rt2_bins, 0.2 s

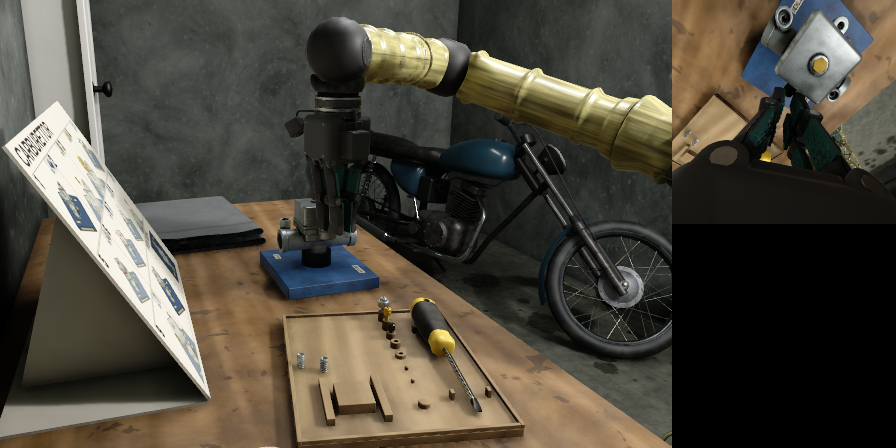R 680 -166 928, 1 1 -100, -81 -59 -1, 10. Camera 746 655 1164, -8 -96 -28, -100 8 1

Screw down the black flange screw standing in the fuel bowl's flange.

0 134 131 128 128 128 54 254
